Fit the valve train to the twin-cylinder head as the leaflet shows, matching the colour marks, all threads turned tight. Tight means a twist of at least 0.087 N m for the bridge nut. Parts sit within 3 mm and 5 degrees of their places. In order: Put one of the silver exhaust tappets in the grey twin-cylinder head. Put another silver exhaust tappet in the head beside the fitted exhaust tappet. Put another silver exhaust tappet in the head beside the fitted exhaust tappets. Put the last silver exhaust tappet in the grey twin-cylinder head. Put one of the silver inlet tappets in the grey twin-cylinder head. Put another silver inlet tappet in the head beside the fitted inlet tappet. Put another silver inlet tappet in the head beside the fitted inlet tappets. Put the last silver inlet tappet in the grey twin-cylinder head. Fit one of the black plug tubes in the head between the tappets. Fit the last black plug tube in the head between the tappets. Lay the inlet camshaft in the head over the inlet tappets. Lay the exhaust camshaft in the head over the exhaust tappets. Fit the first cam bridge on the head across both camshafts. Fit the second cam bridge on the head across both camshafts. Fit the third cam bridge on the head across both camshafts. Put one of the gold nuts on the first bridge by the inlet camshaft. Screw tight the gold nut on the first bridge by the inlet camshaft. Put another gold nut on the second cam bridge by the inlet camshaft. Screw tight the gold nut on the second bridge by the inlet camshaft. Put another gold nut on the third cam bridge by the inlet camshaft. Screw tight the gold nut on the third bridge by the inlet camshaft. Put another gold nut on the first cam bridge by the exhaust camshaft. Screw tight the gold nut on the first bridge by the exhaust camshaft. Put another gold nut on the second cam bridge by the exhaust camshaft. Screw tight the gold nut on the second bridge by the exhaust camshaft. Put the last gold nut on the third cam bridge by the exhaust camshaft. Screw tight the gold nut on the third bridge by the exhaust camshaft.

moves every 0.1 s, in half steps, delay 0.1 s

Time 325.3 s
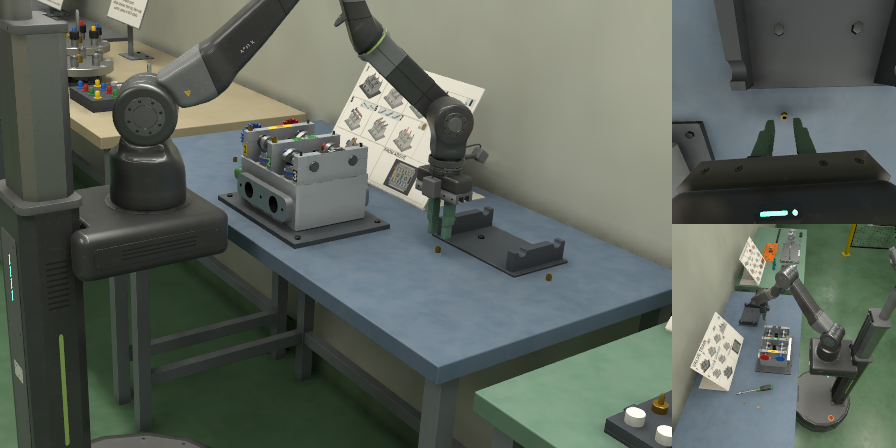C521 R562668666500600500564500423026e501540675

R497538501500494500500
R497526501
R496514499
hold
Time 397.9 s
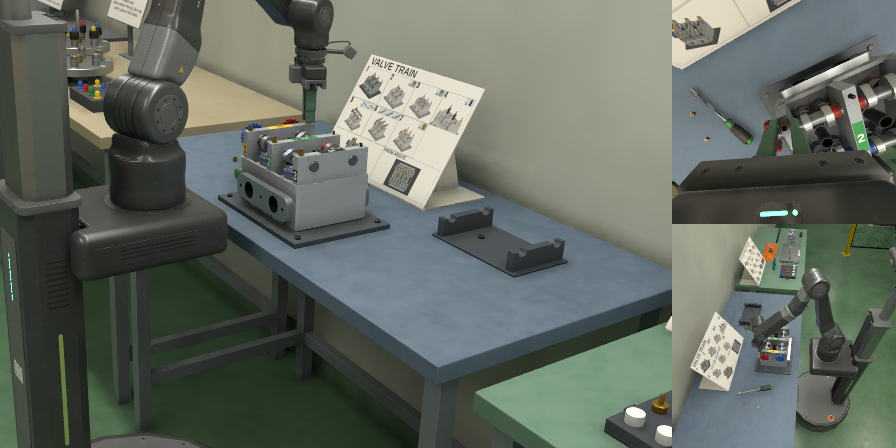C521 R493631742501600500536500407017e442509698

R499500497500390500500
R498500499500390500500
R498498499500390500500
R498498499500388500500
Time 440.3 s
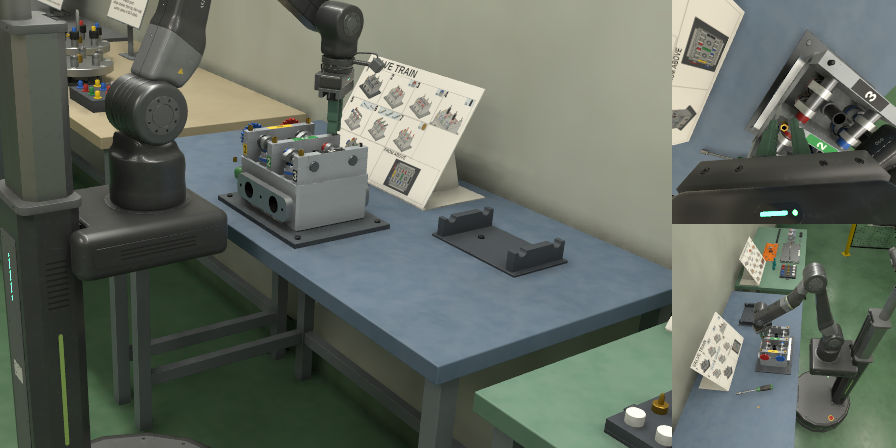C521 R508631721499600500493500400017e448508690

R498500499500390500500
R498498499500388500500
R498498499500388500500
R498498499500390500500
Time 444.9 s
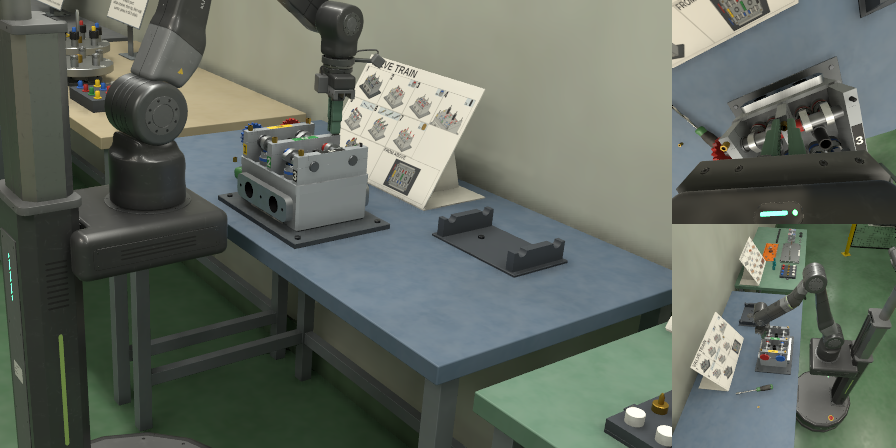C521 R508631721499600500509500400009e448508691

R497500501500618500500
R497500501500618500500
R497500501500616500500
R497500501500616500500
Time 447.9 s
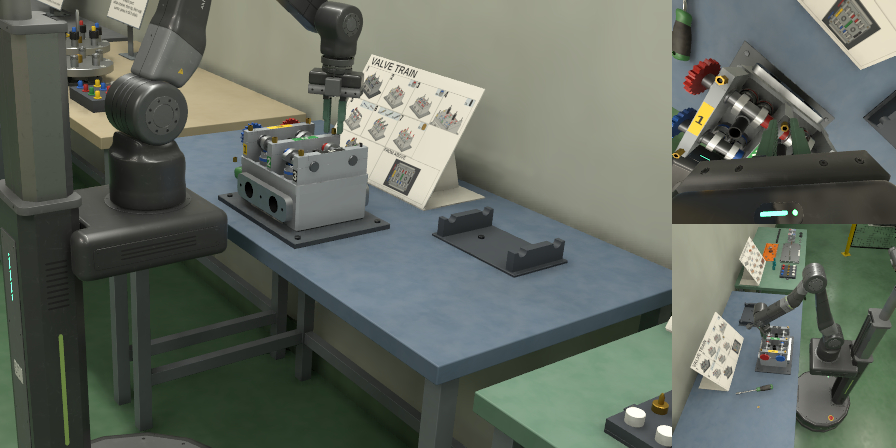C521 R507631721499600499600501492017e448508691

R501500498500390500500
R501498498500390500500
R498498499500390500500
R498498499501388498500
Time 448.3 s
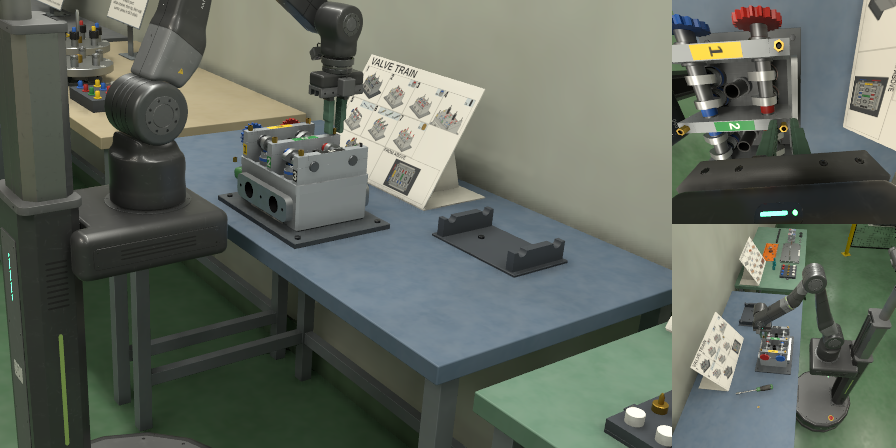C521 R508631721500600499573501568017e449508691

R498500499501388498500
R498500499500390500500
R498498499500392500490
R498498499500408500500
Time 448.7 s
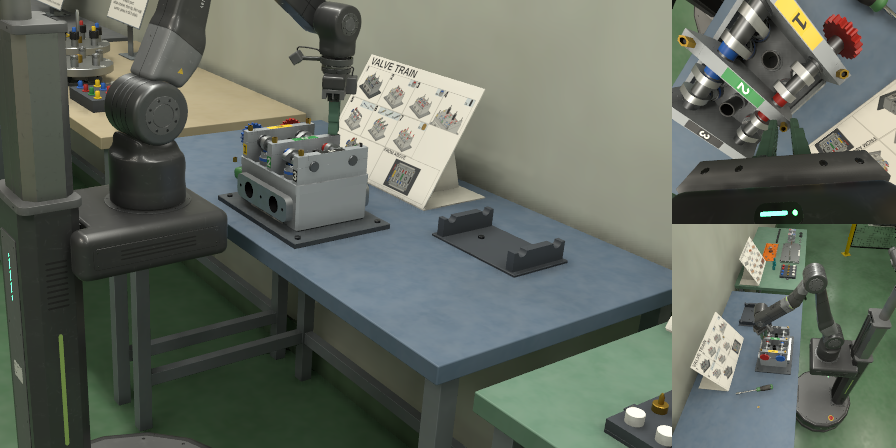C521 R507631721501600499489501599017e448508691

R499498497500428500500
R498500499500460500500
R499500502500486500500
hold
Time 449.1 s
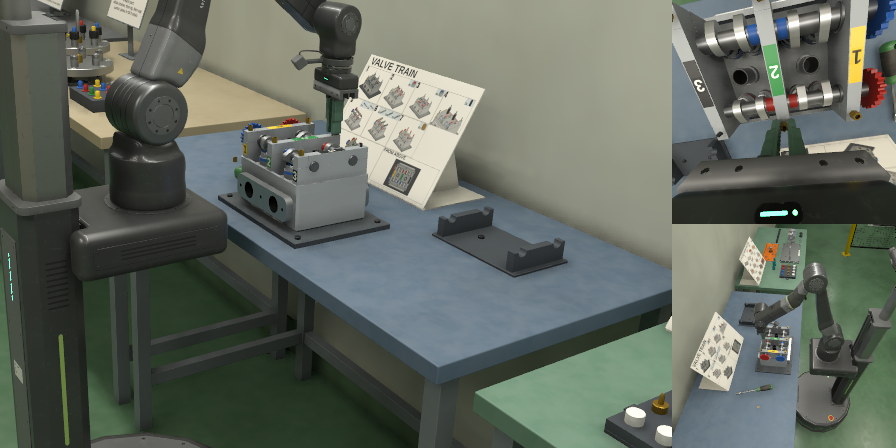C521 R507631721501600500449501586010e448508691

R499500502500500500497
hold
hold
R499500502502550501500
R499500502501598498500
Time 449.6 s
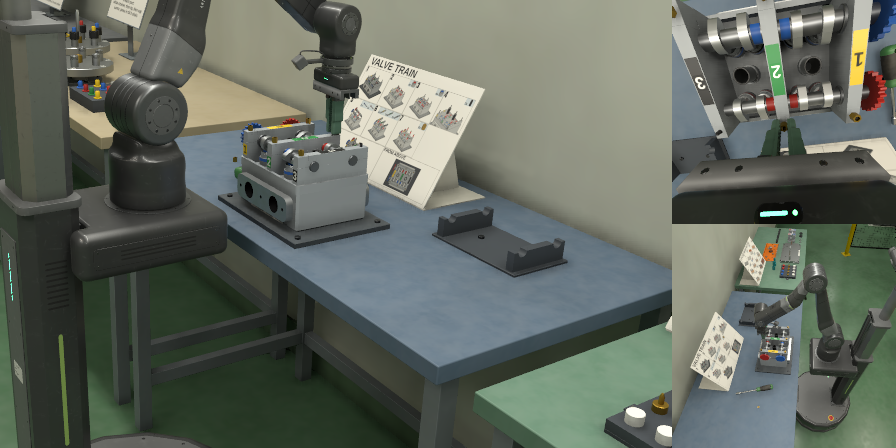C521 R507631721501600499451501587009e448508691

R499500502501618498500
R500500500500618500500
R498500499500618500500
R498500499500618500500
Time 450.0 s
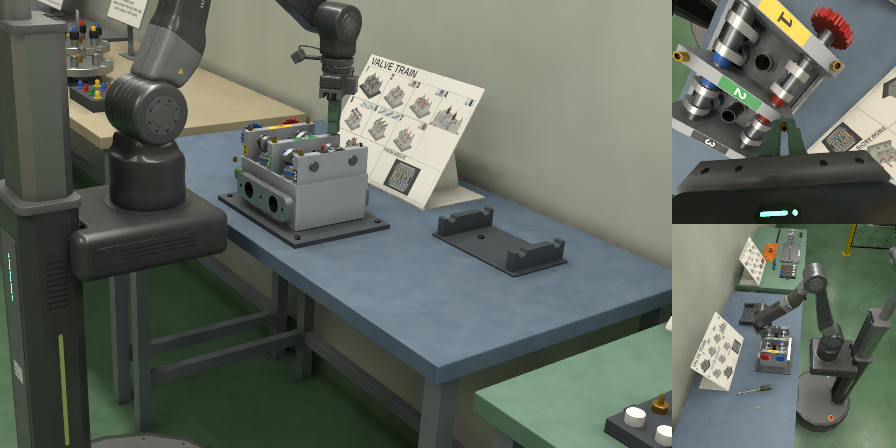C521 R507631721500600499543501590009e448508691

R498500499500618500500
R498500499500616500500
R498500499500616500500
R498500499500616500500
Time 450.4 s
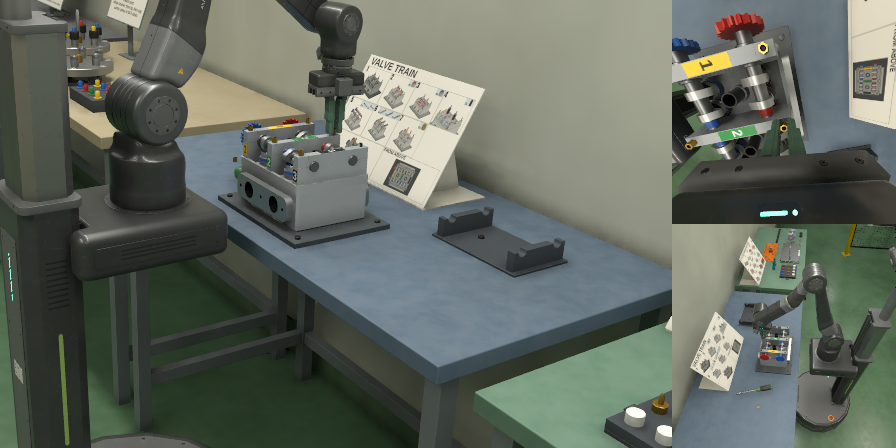C521 R507631721500600499594500535009e448508691

R498500499500616500500
R497500501500616500500
R497500501500616500500
R497500501500616500500
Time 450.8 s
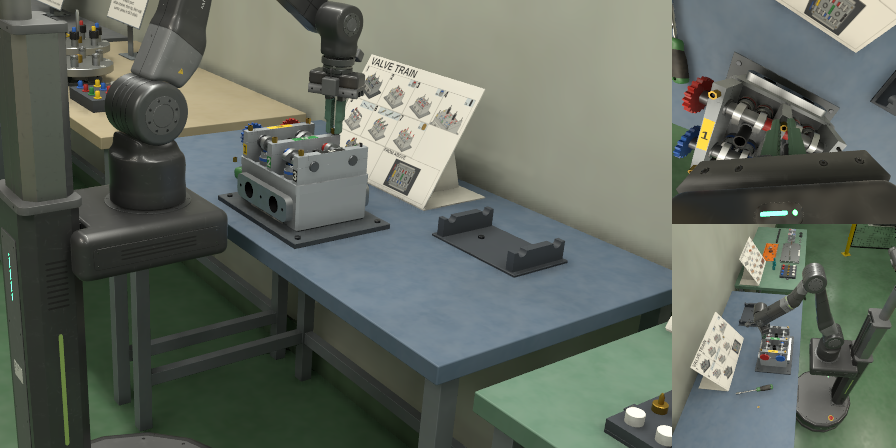C521 R508631721500600500582500442009e449508691

R496500499500616500500
R496500499500616500500
R496500499500616500500
R497500501502616501500
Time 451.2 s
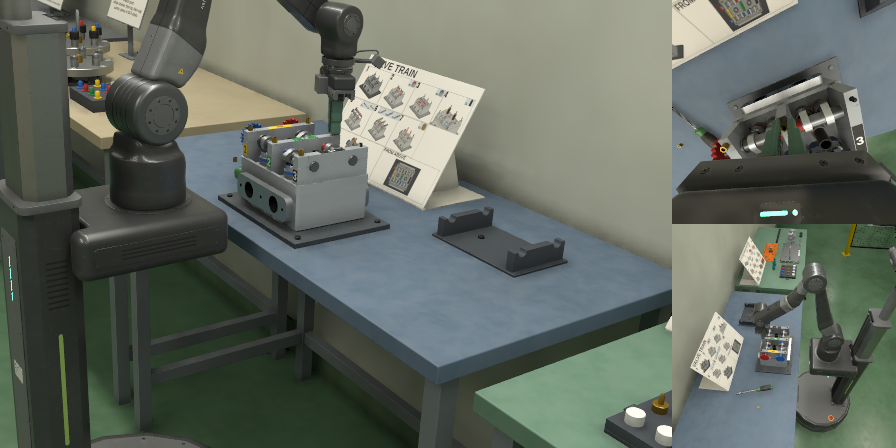C521 R508631721500600500519500402009e449508691

R497500501502616501500
R497500501500618500500
R497500501500616500500
R497500501500616500500
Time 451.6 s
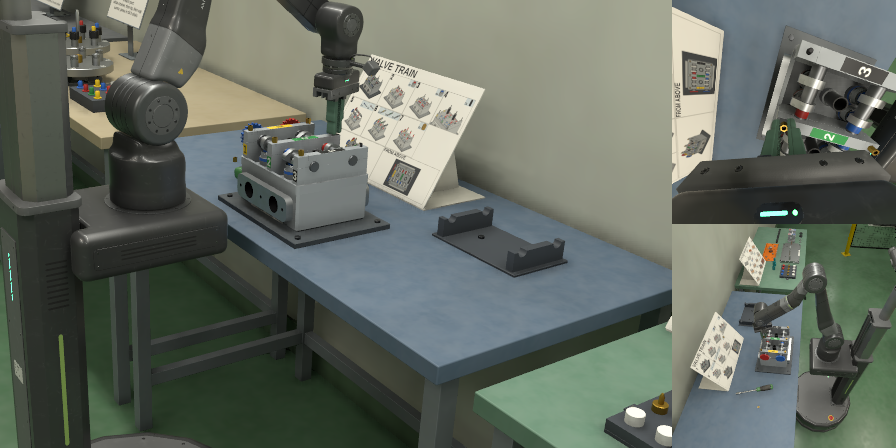C521 R508631721500600500437500422009e449508691

R497500501500616500500
R497500501500608500508
R497500501501570498500
R497500501501528498500
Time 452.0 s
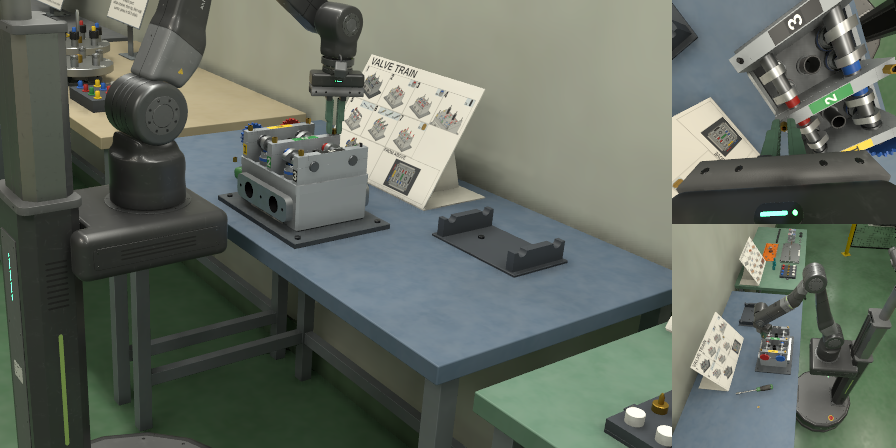C521 R508631721500600500400500495009e448508690

R497500501500506500500
hold
hold
R500498500
hold
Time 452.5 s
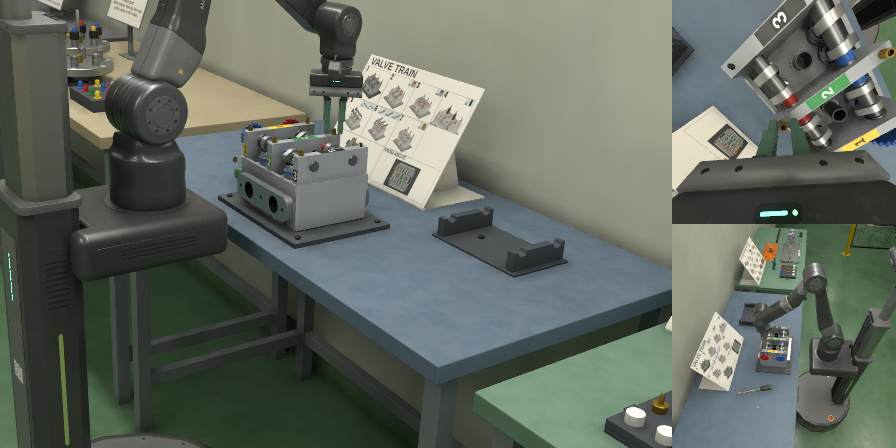C521 R507631721500600500400500497017e448508691

hold
hold
R498500499500454500500
R498500499500408500500
R498498499500392500500
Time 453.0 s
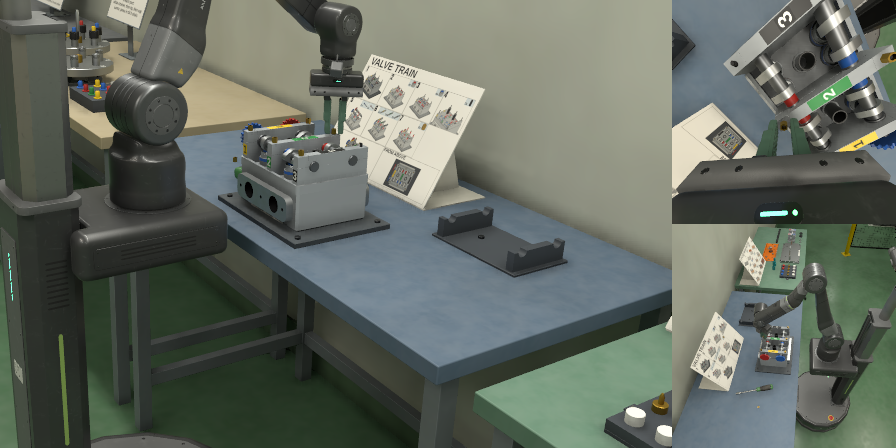C521 R507632721500600500403500474017e449508691

R498498499500390500500
R498498499502388501500
R498500499502388501500
R498500499500390500500
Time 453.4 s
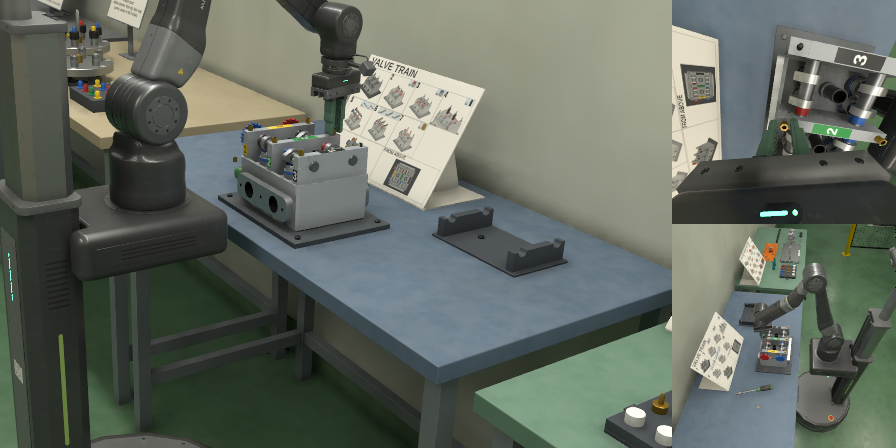C521 R507631721499600501453500412017e449508691

R498498499500390500500
R498498499500388500500
R498498499500388500500
R498500499500390500500
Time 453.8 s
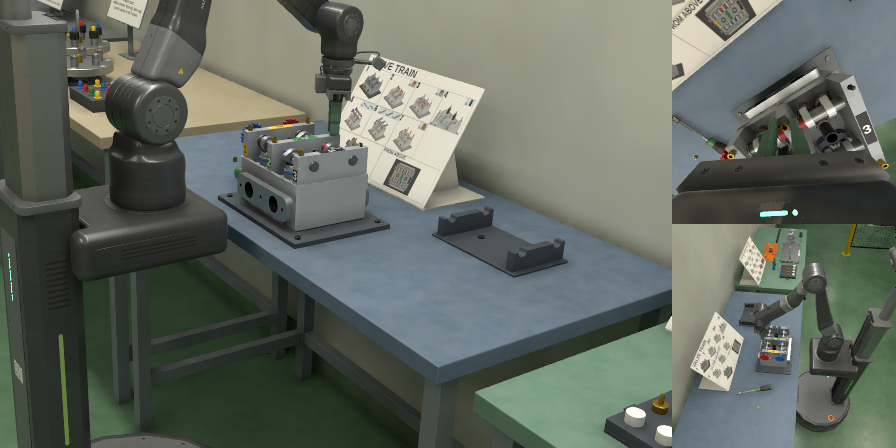C521 R507631721499600500524500403017e449508691

R498500499500390500500
R499498497500388500500
R498498499500388500500
R498498499500390500500
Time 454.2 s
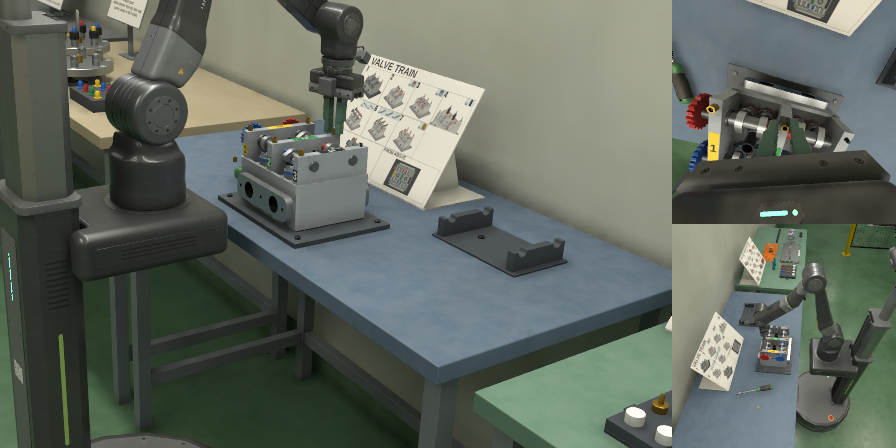C521 R507632721499600499588501452017e449508691

R498500499500390500500
R499500497500390500500
R498498499500388500500
R498498499500388500500
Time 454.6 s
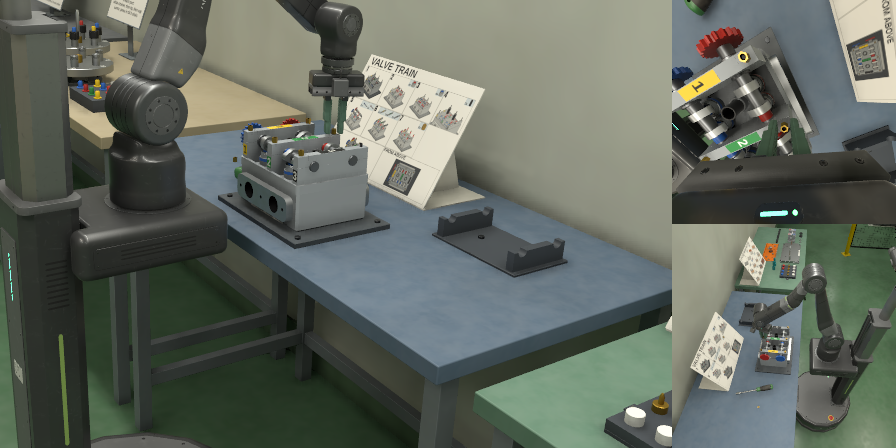C521 R507632721500600499591501542017e449508691

R498498499500390500500
R499500497502390501500
R498500499502388501500
R500498500501388498500
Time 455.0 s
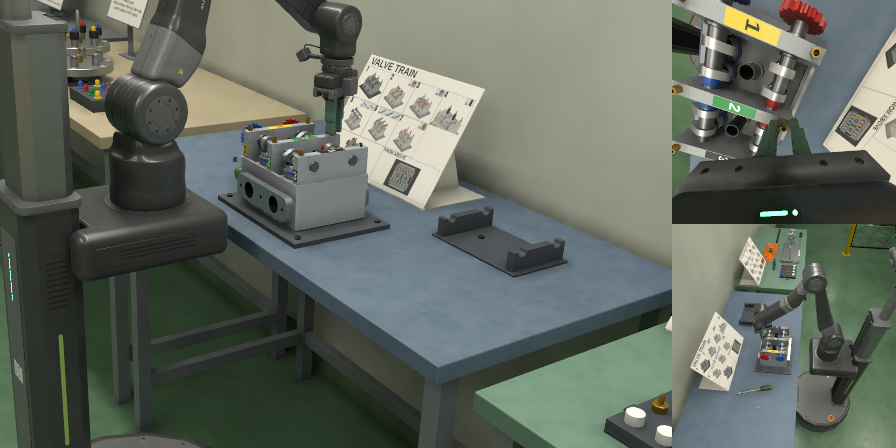C521 R507631721500600499540501592017e449508691

R498498499501392498490
R498498499500408500500
R498500499500428500500
R498500499500460500500
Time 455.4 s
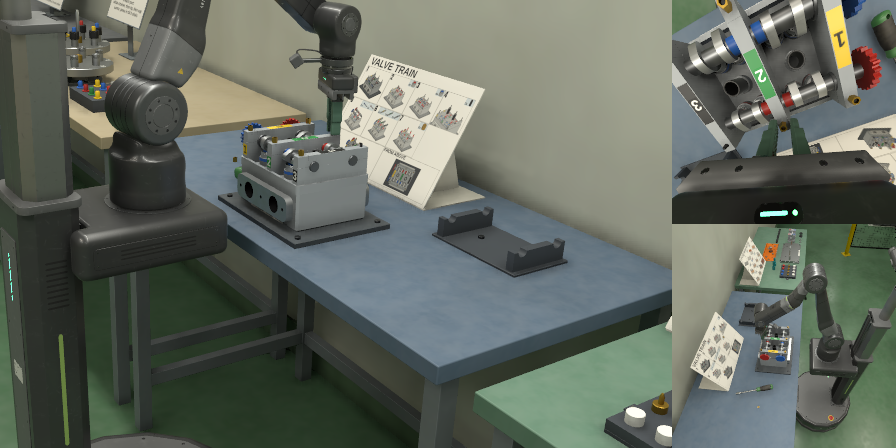C521 R507631721501600500464501593012e448508691

hold
hold
R499500502500500500497
hold
hold
